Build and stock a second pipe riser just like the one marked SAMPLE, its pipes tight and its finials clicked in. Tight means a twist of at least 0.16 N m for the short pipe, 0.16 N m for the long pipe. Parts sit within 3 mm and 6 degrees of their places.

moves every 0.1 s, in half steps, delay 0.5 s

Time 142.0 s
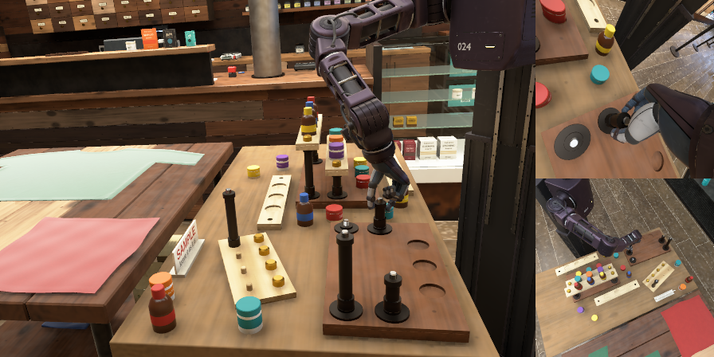C520 R553601467470595490589531532018t512518605i513561605m505536562r492533556l482533550e534516515

R500498496500600500500t502518496i501488496m501500497r500500497l500500498
R502500496500602500500t502520494i502483494l501500498e490480518
R501500497500602500500t503520494i502484495m500500497
R501500497500600500500t504519494m500500497r500500498l501501498e491496524
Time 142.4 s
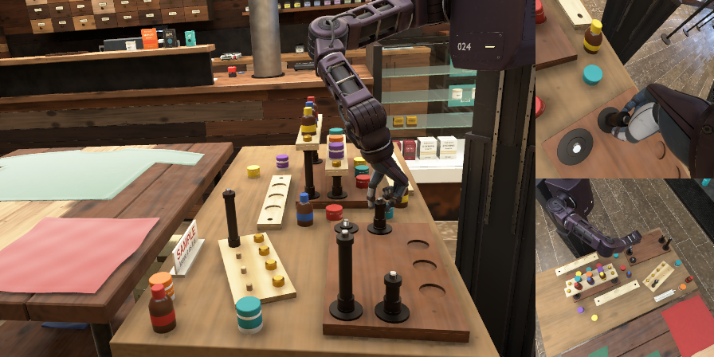C520 R553601466469595496594531513014t512521604i513557605m505536562r492533556l482533550e533517516

R500498496500602500500r500500498
R498498497500598500500m500500497r500500498l500500498
R499500498498582501500
R501500497498560501500m500500497r500500498l500500498
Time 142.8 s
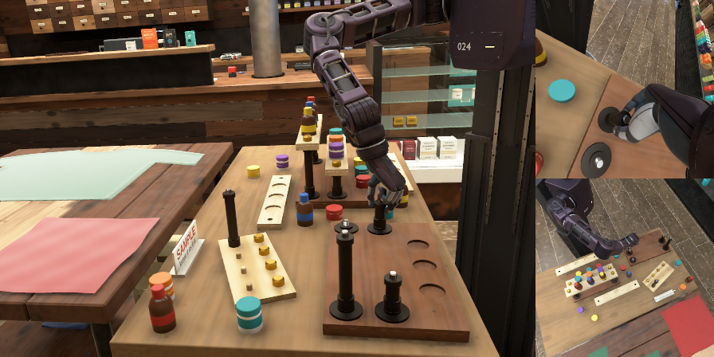C520 R553601466472595514585532458011t511523604i513556605m505536560r492533554l482533549e531513520

R501498497500534500500
hold
Rm500501499r500501498l500501498
hold
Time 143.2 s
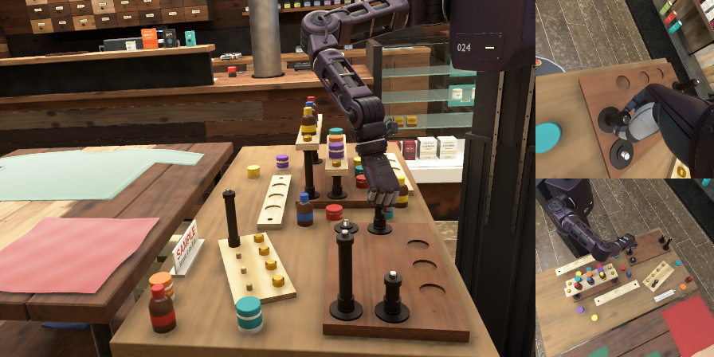C520 R553601466491595530530532410010t512523604i512556605m506536557r492533551l482534546e530514524

hold
R502498496501500502500t501510498i501492498l500500501
R504496495t500499500i500499500m500499500r500499501
R504498495t500498500i500502500
